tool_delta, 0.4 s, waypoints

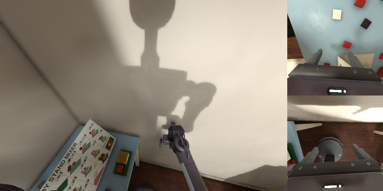R 178 725 269, 0 100 0, 99 0 -10, 110. L -322 773 -96, 0 100 0, -93 0 36, 81. Base. Camera 872, 0 68 74, 100 0 0

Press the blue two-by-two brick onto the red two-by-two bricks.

R500500500500500500500 L599578521499500508500 B500500500
